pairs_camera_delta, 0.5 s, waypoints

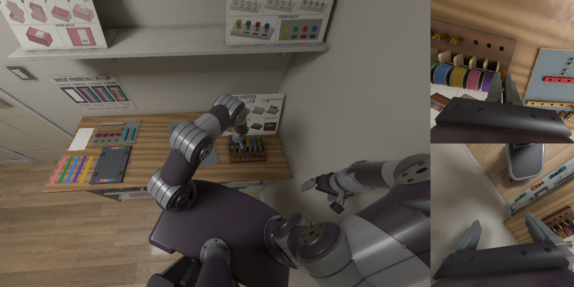R 418 201 589, 0 52 86, -93 -31 19, 94. L 123 18 921, -2 41 91, -100 8 -6, 10. Base. Head 21 59. Camera 917, 0 -51 -86

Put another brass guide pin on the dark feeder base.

R: position x=+1 y=+0 z=+0 rotation rx=+0.1 ry=+0.0 rz=+0.0 | L: position x=+84 y=+40 z=+3 rotation rx=+3.2 ry=+1.2 rz=+1.8 grip=-10 | base forward=+0 left=+0 turn_left=+0.0
